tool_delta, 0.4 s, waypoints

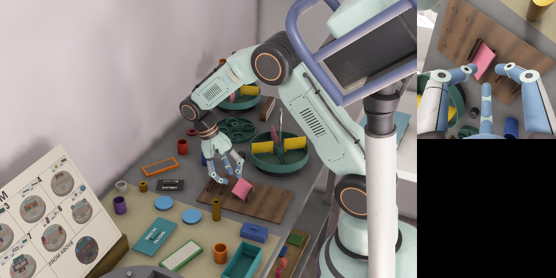R 37 951 1142, 39 91 -17, -83 42 36, 34, tips 0 -26 147, 21 12 147, -22 13 147. Base. Camera 1025, -2 58 81, 100 3 0

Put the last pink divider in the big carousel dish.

R500502535501500501500t500500500i500500500m499501500
